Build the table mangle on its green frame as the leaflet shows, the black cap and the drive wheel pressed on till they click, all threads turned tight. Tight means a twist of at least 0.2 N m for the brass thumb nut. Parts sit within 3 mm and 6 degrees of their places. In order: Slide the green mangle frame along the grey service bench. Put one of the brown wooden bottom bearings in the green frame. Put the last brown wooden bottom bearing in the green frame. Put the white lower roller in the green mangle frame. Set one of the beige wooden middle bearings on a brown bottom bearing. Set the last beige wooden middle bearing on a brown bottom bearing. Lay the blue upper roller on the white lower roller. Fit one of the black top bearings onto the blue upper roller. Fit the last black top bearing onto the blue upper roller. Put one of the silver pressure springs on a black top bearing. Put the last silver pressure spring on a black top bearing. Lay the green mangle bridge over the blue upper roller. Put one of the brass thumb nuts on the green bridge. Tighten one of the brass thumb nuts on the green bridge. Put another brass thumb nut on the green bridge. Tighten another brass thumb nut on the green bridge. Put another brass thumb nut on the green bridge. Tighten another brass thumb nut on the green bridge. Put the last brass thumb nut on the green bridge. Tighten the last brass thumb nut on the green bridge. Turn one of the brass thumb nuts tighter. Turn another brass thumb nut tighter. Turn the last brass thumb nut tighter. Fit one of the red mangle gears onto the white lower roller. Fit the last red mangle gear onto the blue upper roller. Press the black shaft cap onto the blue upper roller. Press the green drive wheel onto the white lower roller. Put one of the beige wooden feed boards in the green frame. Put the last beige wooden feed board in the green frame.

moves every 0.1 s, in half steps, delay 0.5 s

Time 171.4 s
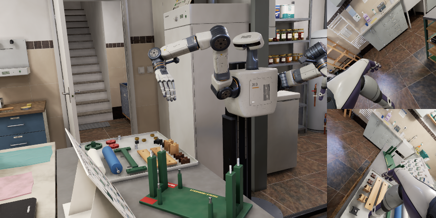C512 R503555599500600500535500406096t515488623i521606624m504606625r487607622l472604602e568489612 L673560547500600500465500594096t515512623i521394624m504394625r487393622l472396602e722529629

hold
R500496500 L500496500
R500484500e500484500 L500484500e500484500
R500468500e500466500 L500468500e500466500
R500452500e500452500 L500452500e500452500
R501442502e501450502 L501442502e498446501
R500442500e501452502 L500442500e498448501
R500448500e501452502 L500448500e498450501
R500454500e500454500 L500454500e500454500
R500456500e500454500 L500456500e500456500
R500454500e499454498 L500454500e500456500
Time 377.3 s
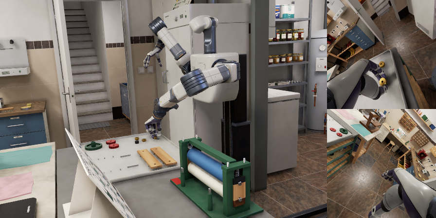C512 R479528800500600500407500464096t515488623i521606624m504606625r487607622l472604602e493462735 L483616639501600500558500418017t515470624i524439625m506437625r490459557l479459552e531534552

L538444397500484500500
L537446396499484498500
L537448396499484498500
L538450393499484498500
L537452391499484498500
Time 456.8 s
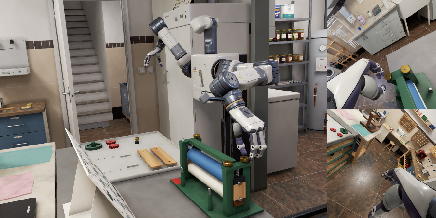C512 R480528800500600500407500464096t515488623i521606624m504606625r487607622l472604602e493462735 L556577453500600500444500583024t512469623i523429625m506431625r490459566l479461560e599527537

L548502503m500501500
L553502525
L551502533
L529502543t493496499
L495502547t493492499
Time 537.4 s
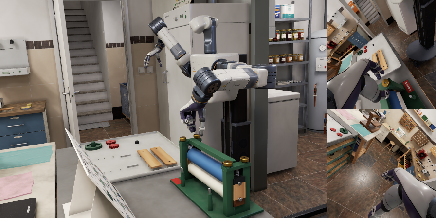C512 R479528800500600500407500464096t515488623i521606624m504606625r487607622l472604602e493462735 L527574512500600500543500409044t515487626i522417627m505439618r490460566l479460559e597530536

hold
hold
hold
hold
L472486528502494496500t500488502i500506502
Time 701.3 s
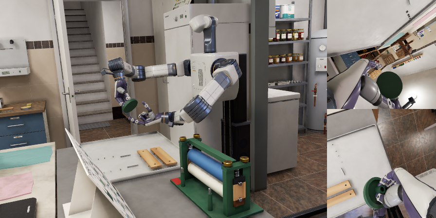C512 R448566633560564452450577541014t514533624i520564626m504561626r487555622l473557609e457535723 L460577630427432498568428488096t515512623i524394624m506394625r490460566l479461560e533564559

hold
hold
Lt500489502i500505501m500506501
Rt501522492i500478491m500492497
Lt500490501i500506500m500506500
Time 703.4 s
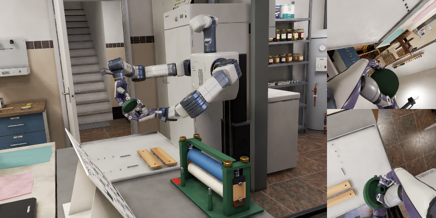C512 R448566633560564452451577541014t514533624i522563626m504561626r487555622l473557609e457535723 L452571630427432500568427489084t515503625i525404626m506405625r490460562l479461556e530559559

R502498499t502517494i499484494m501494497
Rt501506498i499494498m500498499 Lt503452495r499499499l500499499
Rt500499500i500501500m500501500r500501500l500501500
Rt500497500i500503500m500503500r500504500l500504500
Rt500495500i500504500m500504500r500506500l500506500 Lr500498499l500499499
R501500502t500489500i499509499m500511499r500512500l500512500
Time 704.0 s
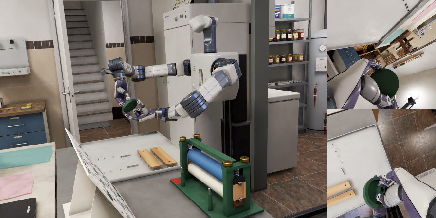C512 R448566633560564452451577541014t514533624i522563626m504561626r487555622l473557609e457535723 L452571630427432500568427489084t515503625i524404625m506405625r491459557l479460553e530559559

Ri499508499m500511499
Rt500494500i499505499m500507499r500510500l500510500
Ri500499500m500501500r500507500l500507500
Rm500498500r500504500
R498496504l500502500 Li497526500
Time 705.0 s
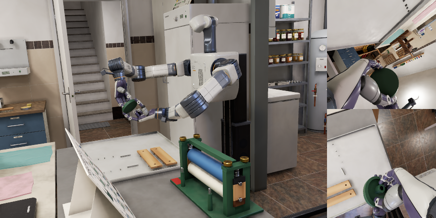C512 R448566632560564452451577541038t514521624i521574625m504574625r487572622l473574609e457535723 L452571630427432500567427489083t516502625i524403625m506404625r490457556l478458551e530559559

Le546562504
Le546562508
Le546562513
Le547562517
R498490529 L508498493499506498500e548538500
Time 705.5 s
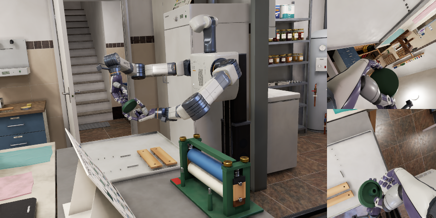C512 R442560639560564452451577541037t514521624i521573625m504573625r487573622l473575609e457532725 L452571631427432500567427489083t516502625i524403625m506404625r490457556l478458551e533563559

R493470580e501482571 L521496484500520493500
R491456630e512468613 L533494474500530488500t501454495m500526497
R495456655e524462638 L540492473501536486500
R500466664e536466639 L541494472500538484500
R500472664e547476634 L538492466500540484500
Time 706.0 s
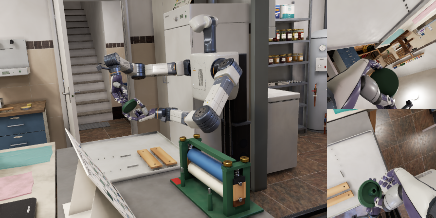C512 R442560639560564452451577541037t514521624i521573625m504573625r487573622l473575609e457531726 L452571630427432500567427489083t516502625i524403625m506404625r490457556l478458551e544578561

R500480664 L537496465497540483500
R500486661 L536496466498540485500
R499494667 L536494466498540485500
R501502666 L534496467495540484500
R500508657 L533496465494540485500
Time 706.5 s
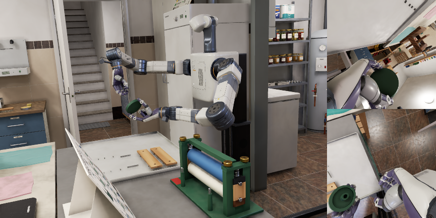C512 R441552666559564452450577541037t514521624i521573625m504573625r487573622l473575609e461525751 L459571626422439517556421474083t515502625i524403625m506404625r490457556l478458551e558570549

R500512641e568506574 L530498464494538485500
R500516616e558502557 L529500462494538485500
R499514591 L527498463494538485500
R500512560 L526500464495540487500
R499506531 L524498465493540488500
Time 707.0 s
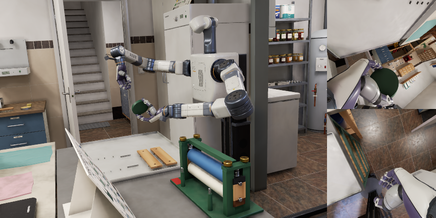C512 R441549706560564452451577541037t514521624i521573625m504573625r487573622l473575609e476526779 L468571618425451544534414461083t515502625i524403625m506404625r490457556l478458551e575557539

L524498465493538488500
L523498464491538489500
L522500466491538489500
L521500467490540490500t500455495i498527500
L519500468489540488500
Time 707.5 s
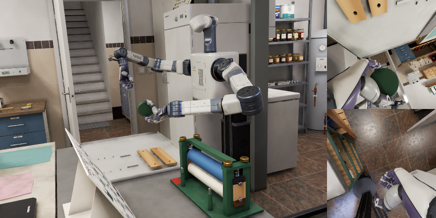C512 R441552732560564452451577541037t514521624i521573625m504573625r487573622l473575609e489527792 L476571611438463569509409459083t515502625i524403625m506404625r490457556l478458551e584554538

L518500467489540488500
L518502467490540490500
L517502469489540493500
L517502469489540493500
L515502470486540492500
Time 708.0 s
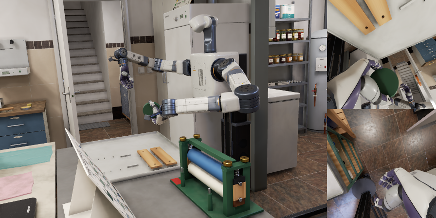C512 R441552733560564452451577541037t514521624i521573625m504573625r487573622l473575609e489528792 L483572603460474588487407467083t515502625i524403625m506404625r490457556l478458551e581552538

L514504469486540492500e445490509
L513504470487540494500e443486510
L513504470488540495500
L512504472486540496500
L510504478488532495500e455484510
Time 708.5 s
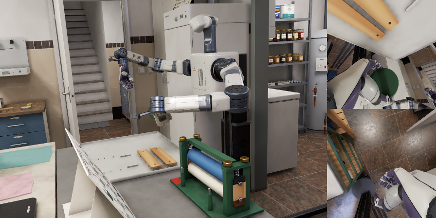C512 R441552733560564452451577541037t514521624i521573625m504573625r487573622l473575609e489528792 L489574595489486598471406483083t514502624i524403625m506404625r490457556l478458551e570551539

L506500490494518497500
hold
L499498503t502455495m501526497
hold
L500500500498502501500
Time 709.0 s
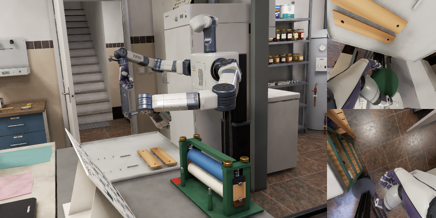C512 R441552733560564452451577541037t514521624i521573625m504573625r487573622l473575609e489527792 L494575587521497598464407505083t514502624i525404625m506404625r490457556l478458551e557549541

L504502491496514500500e484470500
L510504481490528499500e466430501
L512504472487536498500t503455496e453408506
L512506468485540497500e446404515
L512506468483540498500e448418523
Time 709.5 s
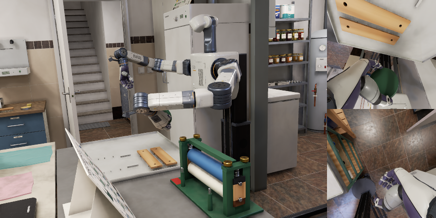C512 R441552733560564452451577541037t514521624i521573625m504573625r487573622l473575609e489527792 L495576585529499596463408511083t514502624i525403625m506404625r490457556l478458551e554548542

L513506467484540500500e454430524
L513506467484540500500e461444525
L513508470484540500500e467458523
L511508471482540501500e474470519
L511510471483540503500e483478514
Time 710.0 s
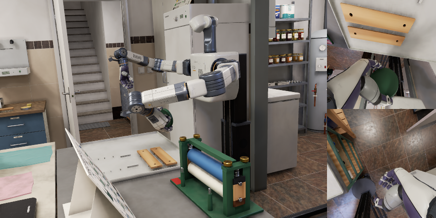C512 R441552733560564452451577541037t514521624i521573625m504573625r487573622l473575609e489528792 L497578580548506587466409525083t515502625i525403625m506404625r490457556l478458551e546533543

L511510471486540504500
L511510471486540504500
L511510471486540504500
L510510469484540505500
L510510469487540505500
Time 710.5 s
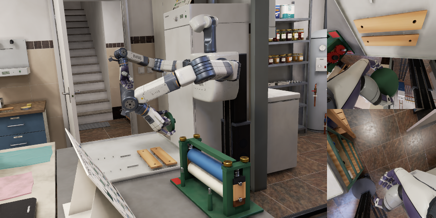C512 R441552733560564452451577541037t514521624i521573625m504573625r487573622l473575609e489527792 L501580571574516565478414546083t515502625i525403625m506404625r490457556l478458551e537521548

L508510470488540507500
L511512471488540507500e506482499
L511512471486540508500
L510512469486540508500
L508514470487540510500
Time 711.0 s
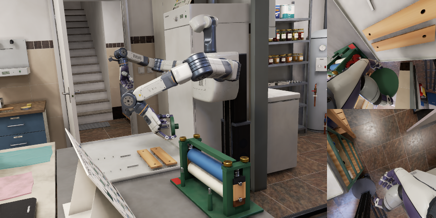C512 R441552733560564452451577541037t514521624i521573625m504573625r487573622l473575609e489528792 L504583563590525536498420560083t516502625i525403625m506404625r490457556l478458551e535518550

L508514470489540509500
L510514469489540509500
L509514467489540509500
L509514467490538510500
L509514467491540512500e539502480
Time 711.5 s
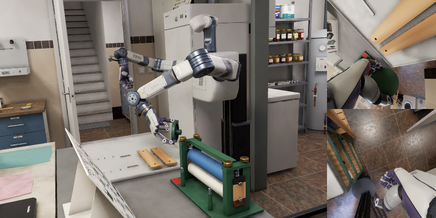C512 R441552733560564452451577541037t514521624i521573625m504573625r487573622l473575609e489527792 L506587554595532501524428565083t516502625i525403625m506404625r490457556l478458551e537514550

L509514467491540512500e546512476
L509518467491540512500e553526472
L509518467491538512500i496527500e563534469
L508528466493540511500e565548469
L507540468493538511500e563554473
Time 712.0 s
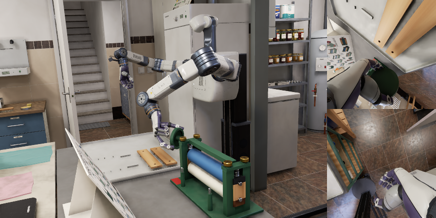C512 R441552733560564452451577541037t514521624i521573625m504573625r487573622l473575609e490527792 L508591545587538467550436559083t516502625i525404625m506404625r490457556l478458551e543513547

L505554476495526507500e543562482
L503560489498512504500e518556492
L501546497
hold
hold
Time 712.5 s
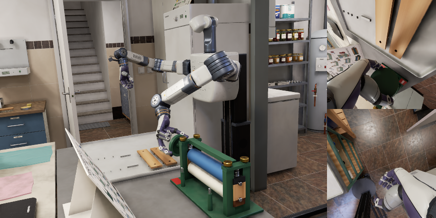C512 R441552733560564452451577541037t514521624i521573625m504573625r487573622l473575609e489528792 L509596535567542439573446543083t516502625i525404625m506404625r490457556l478458551e556519540

Lt499455495i496527500m501526497
hold
hold
R500500500
L498496501
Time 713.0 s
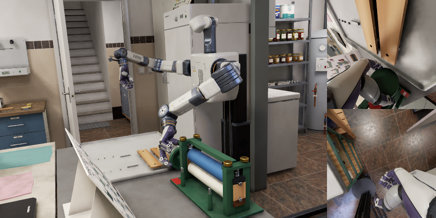C512 R441552733560564452451577541037t514521624i521573625m504573625r487573622l473575609e489528792 L509607532558543431579450535083t517502625i525404625m506404625r490457556l478458551e561530538

hold
hold
hold
hold
L500498500497500499500
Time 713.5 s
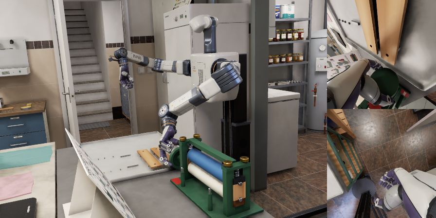C512 R441552733560564452451577541037t514521624i521573625m504573625r487573622l473575609e489528792 L509607532558543431579450535083t516502624i524404625m507404625r490457556l478458551e561529538

L503496498495500499500
L505496493
L506496490
L506498490t498455496
L506498490
L506498490
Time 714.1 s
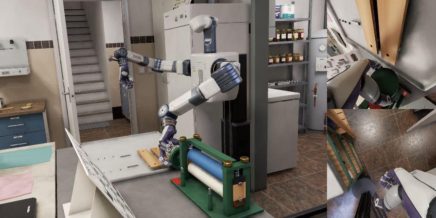C512 R441552733560564452451577541037t514521624i521573625m504573625r487573622l473575609e489528792 L509607532558543431579450535083t516502624i524404625m507404625r490457556l478458551e561529538

L506498490
L506498490
L505498488
L505496488
L506496490
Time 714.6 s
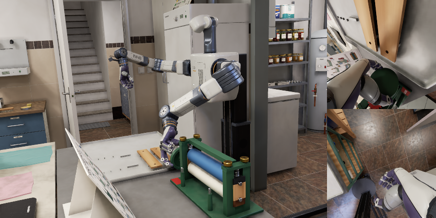C512 R441552733560564452451577541037t514521624i521573625m504573625r487573622l473575609e489528792 L511607529558541430579450536083t515502624i524404625m507404625r490457556l478458551e562530537

L506496490t501455496
L506498490
Re501500502 L505498488e517508497
L506498487
L506498487
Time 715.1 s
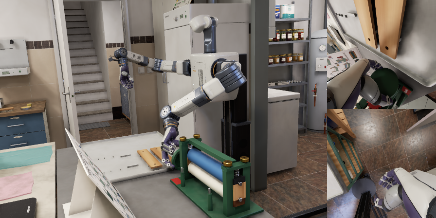C512 R441552733560564452451577541037t514521624i521573625m504573625r487573622l473575609e489528792 L512607526558541430579450536083t514502624i524404625m507404625r490457556l478458551e565530537

L505496488
L505496493
hold
hold
L505498493
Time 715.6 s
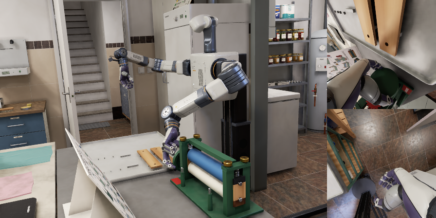C512 R441552733560564452451577541037t514521624i521573625m504573625r487573622l473575609e489528792 L513607524558541430579450536083t515502624i524404625m507404625r490457556l478458551e567531536

L506498487
L509496483
L510496481
hold
L509498483498498501500
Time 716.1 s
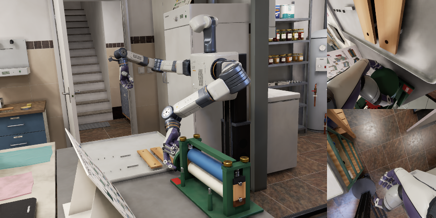C512 R441552733560564452451577541037t514521624i521573625m504573625r487573622l473575609e489528792 L513607523558541430579450536083t516502625i525404625m507404625r490457556l478458551e569531536

Lt500452495i497525500m498524497
hold
hold
L513500479
L515500473
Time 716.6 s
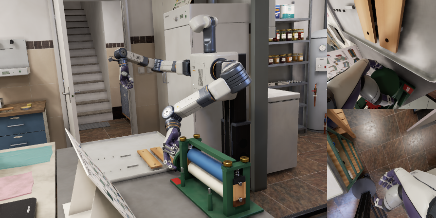C512 R441553734560564452451577541037t514521624i521573625m504573625r487573622l473575609e489528792 L513607522557542429579450535083t518503625i526404625m508404625r490457556l478458551e570531536

hold
hold
hold
L504500495
L497498511
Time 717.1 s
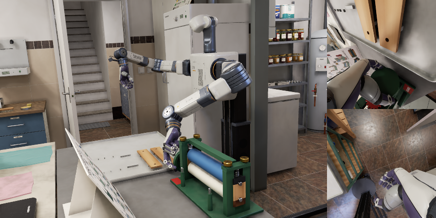C512 R441553734560564452451577541037t514521624i521573625m504573625r487573622l473575609e489528792 L514606521557542429580450534083t520503625i526404625m507405625r490457556l478458551e571531536

L495498512
L496496509t499464498i497519501m500518499
Lt502488501i499506501m500506500
Lt503501500i501499500m500499500
Lt502504500i500497500m500498500
Lt501505500i500496500m500496500
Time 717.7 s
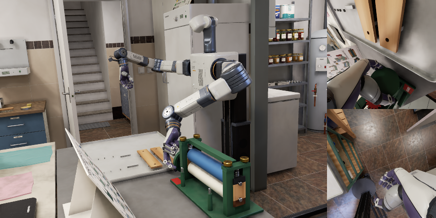C512 R441552733560564452451577541037t514521624i521573625m504573625r487573622l473575609e489528792 L513607522557542429579450535083t519502625i526403625m506404625r490457556l478458551e570531536

Lt497509498i499492499m500490500r500502504l500502504
Lt496506498i498494499m500492500r500501503l500501503
Lt496503499i498498500m500496500r500502507l501502506
Lr500500504l500500503
Lt499500500r500500504l500500503
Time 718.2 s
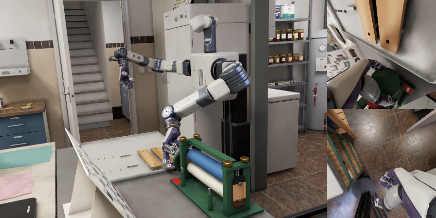C512 R441552733560564452451577541037t514521624i521573625m504573625r487573622l473575609e489528792 L513606523557541429579451536088t520504624i526401625m506402625r490457556l478458551e569531536

Lt499500500r500500502l500500502
Lr500500502
hold
Lr500500502l501500501
Lr500501501
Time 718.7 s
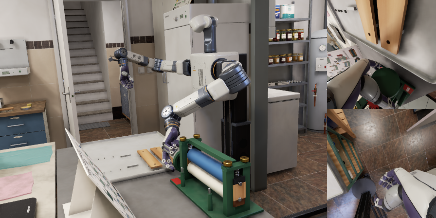C512 R441552733560564452451577541037t514521624i521573625m504573625r487573622l473575609e489528792 L513606523558541430579450536096t516512623i524394624m507394625r490459562l478460556e569531536

Lr500501501
Ll500501501
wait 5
L497498506
L479490533503500501500
L459480561506498503500t500490501i499505501m500507500
L439466579521494516500t500484501i499512501m500513500
L430458579535488528500t500485501i500513501m500513501
L428454571548482539500t500488500i500511500m500513501e498482501
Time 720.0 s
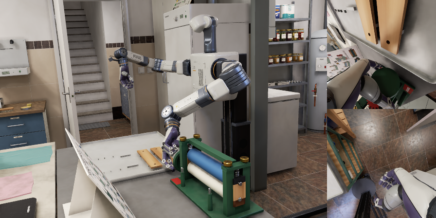C512 R441552733560564452451577541037t514521624i521573625m504573625r487573622l473575609e489528792 L513606523558541430579450536096t515512623i524395624m507394625r490460566l479461560e569531536

L433458564553480544500i500510499m500512500e512482497
L433462559555480547500t500493500i500509500m500506500e519488496
L433470559553482548500i500504500m500505500
L434478558551482549500t500496500i500501500m500502500
L436488557550482547500t500487499i500505500m500507499r500500498l500499498
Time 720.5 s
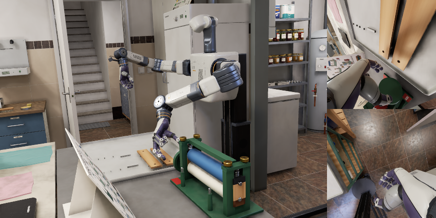C512 R441553733560564452451577541037t514521624i521573625m504573625r487573622l473575609e489528792 L501600538555559440583455532074t515497624i524407626m507407625r490460566l479461560e562530537

L446506550544482544500t500495500i500503500m500503500r500500499l500500499
L455524542535486537500t500502500i500501500m499500500r500500501l501500500
L474544527523492524500m500498500
L488554511r500500501l500500501
L498540501
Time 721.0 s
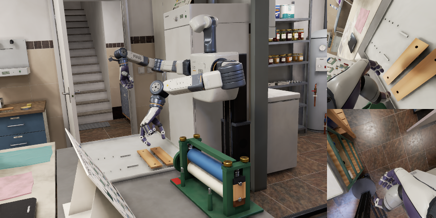C512 R441552733560564452451577541037t514521624i521573625m504573625r487573622l473575609e489528792 L484594555531593481592475530056t515488624i524416625m506417625r490460566l479461560e566528537

hold
hold
hold
hold
hold
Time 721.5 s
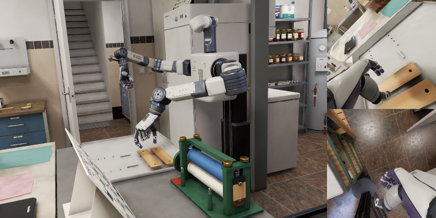C512 R441552733560564452451577541037t514521624i521573625m504573625r487573622l473575609e489528792 L476602563512599504593488534054t515488624i524418625m506419625r490460566l479461560e568534536

L499502498
L501504497
hold
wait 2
L499520498500498500500e494500501
L499542498e494508501
